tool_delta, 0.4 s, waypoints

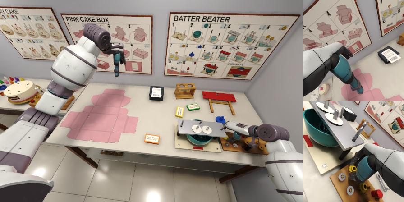R 484 713 355, 0 100 0, -41 0 91, 24, tips 21 34 153, 34 79 155, 8 79 154. L -199 401 666, 0 100 0, -12 0 -99, 119, tips 21 13 152, 30 -130 154, 6 -130 154. Base. Camera 749, 0 73 68, 100 0 0

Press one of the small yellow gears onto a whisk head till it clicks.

R500500419500500501486t502514497i499493498m500495498 L500500500 B500500500
